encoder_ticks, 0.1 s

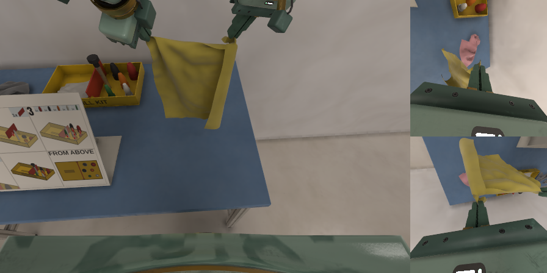R joints 118 32 -106 97 -98 65 -150, 540 -67 367, 37 37 -86, -35 91 24, 2. L joints 112 37 -96 114 97 -96 1, 525 133 370, 62 0 -78, 75 -29 59, 2. Torso joints 419. Base. Head 0 57. Camera 111 0 593, 54 0 -84, 0 -100 0
3395,2412,841,3154,937,2789,338,2,3321,2469,961,3343,3152,951,2065,2,419,0,0,2048,2047,2699

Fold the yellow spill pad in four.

3395,2404,843,3153,934,2787,348,0,3321,2462,960,3342,3152,950,2071,0,419,0,0,2048,2047,2699
